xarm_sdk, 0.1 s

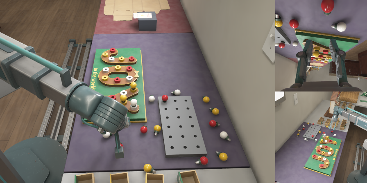R 253 -532 851, 41 34 -84, -77 63 -13, 38. Base. Camera -62 -899 1457, 54 49 -69, 67 -74 0
arm.set_servo_cartesian([253.0, -531.9, 850.5, -171.6, 31.5, -124.7])
arm.set_gripper_position(341)
base.move(0.0, 0.0, 0.0)

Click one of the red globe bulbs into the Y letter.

arm.set_servo_cartesian([218.9, -559.8, 833.5, -176.7, 42.1, -136.3])
base.move(0.1, 0.1, 0.0)
